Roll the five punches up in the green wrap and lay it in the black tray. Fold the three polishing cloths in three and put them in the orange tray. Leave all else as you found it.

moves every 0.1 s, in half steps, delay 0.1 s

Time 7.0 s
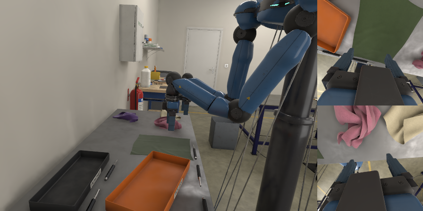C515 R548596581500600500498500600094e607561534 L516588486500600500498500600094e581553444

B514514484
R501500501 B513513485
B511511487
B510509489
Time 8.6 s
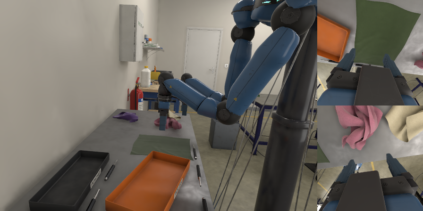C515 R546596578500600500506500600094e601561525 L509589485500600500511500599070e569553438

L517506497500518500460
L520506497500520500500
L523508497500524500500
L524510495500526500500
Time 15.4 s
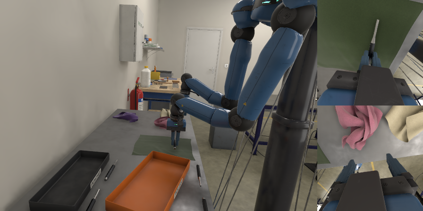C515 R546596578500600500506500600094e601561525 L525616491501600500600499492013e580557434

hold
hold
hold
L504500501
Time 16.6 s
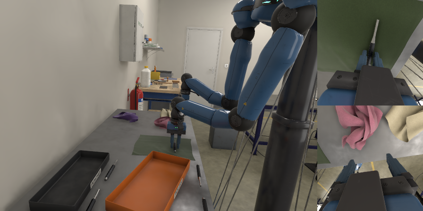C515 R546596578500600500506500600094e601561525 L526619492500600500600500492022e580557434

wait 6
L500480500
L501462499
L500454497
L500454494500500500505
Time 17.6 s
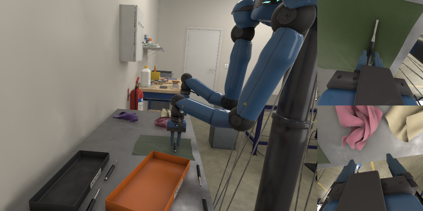C515 R546596578500600500506500600094e601561525 L526614492500600500600500492022e580557434

L503464486
L508478474
L513484457
L519486443
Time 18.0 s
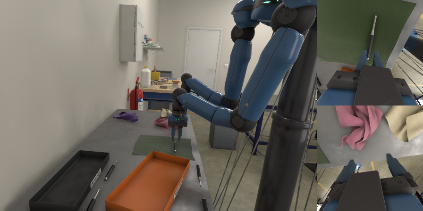C515 R546596578500600500506500600094e601561525 L526607489500600500600500492022e582558432

L523490427
L527492420
L528492416
L529494415499500499500
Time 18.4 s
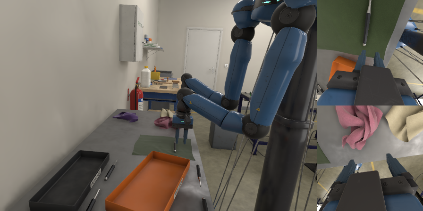C515 R546596578500600500506500600094e601561525 L532604472500600501600500492027e593561419

L528496419
L527498423
L528502424
L530508426
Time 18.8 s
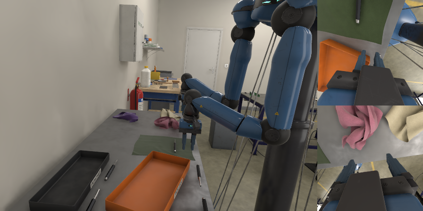C515 R546596578500600500506500600094e601561525 L538603454500600500600500492027e605561410

L530512429500502500500
L530514432500504500500
L523512444497504500500
L515510462
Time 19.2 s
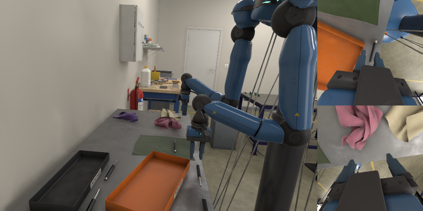C515 R546596578500600500506500600094e601561525 L544606440501600501599499490027e615559407

L507506481
hold
hold
hold
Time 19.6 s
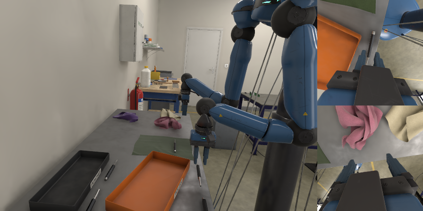C515 R546596578500600500506500600094e601561525 L546607435501600500599499489027e619558407

hold
L500506500
L500516500
L500526500500502500500
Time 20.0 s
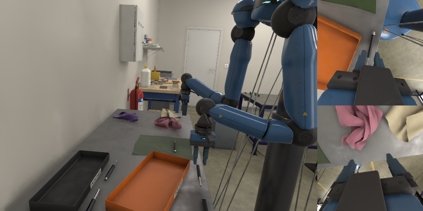C515 R546596578500600500506500600094e601561525 L545609435501600500599499489027e619558407

L500534500501502501500
L501538499
L500536497
L499528499
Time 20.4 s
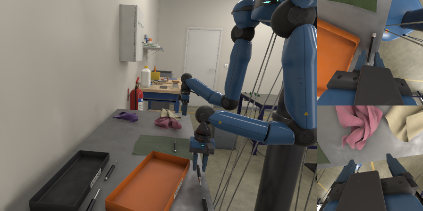C515 R546596578500600500506500600094e601561525 L545616435500600500599500488027e620558406

L499520501
L500510500
L500502500
hold
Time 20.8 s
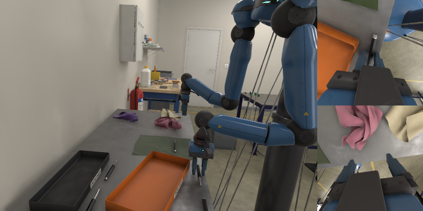C515 R546596578500600500506500600094e601561525 L545619435500600500599500488027e620558407

L500498500500500500473
hold
L500500500
hold
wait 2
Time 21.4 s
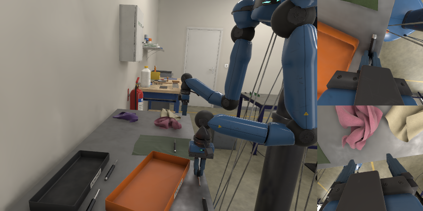C515 R546596578500600500506500600094e601561525 L545619435500600500599500488013e620558407

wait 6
L501480501
L501460504
L502450507
L500450511
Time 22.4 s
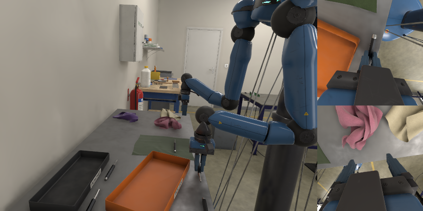C515 R546596578500600500506500600094e601561525 L545614435500600500599500488013e620558406

L496466521
L494486533
L487494551
L480494567
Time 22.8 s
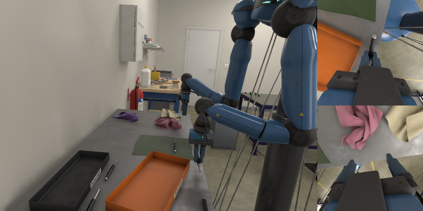C515 R546596578500600500506500600094e601561525 L544608443500600500599500488013e614559406

L475496581
L472496590500498500500
L469496593
L466496593503498500500
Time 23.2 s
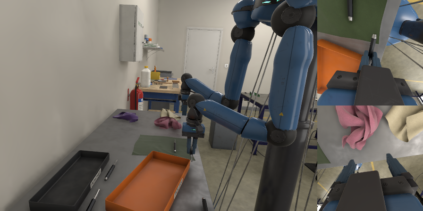C515 R546596578500600500506500600094e601561525 L539607459500600499599500489013e604561411

L465496588503498500500
L465498583
L463502579
L459506574501498501500
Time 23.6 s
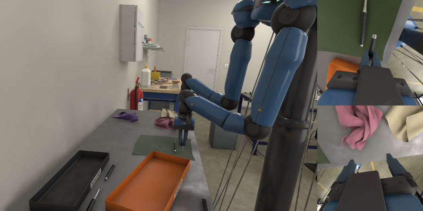C515 R546596578500600500506500600094e601561525 L530607480500600500600500490013e587560425

L455512573
L453518569
L461520555
L474520539
